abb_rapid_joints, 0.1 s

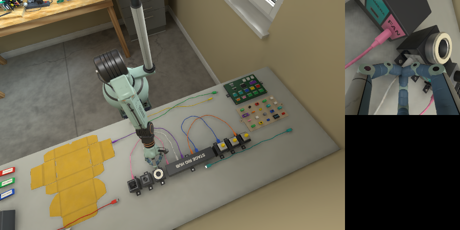R joints -6 31 121 32 -17 40, 540 23 34, 58 -8 -81, 28 -91 30, 0, tips 0 -9 133, 5 3 130, -7 6 134. Torso joints 282. Base. Camera 742 89 1019, -42 13 -90, 38 92 -4
MoveAbsJ [-5.9,31.0,121.0,31.7,-17.1,40.1], vmax, fine, tool0;
g_MoveTo 0.0;
Set_thumb [0.0,-8.6,133.2];
Set_index [5.1,2.9,130.2];
Set_middle [-7.0,6.4,134.0];
Set_torso [282.0];
Set_base [0.0,0.0,0.0];

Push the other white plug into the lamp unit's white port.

MoveAbsJ [-6.0,30.9,121.3,31.4,-17.4,40.4], vmax, fine, tool0;
g_MoveTo 11.1;
Set_thumb [0.0,9.2,119.0];
Set_index [-12.5,-7.2,113.2];
Set_middle [15.3,-8.6,110.3];
Set_base [-0.2,0.0,0.0];
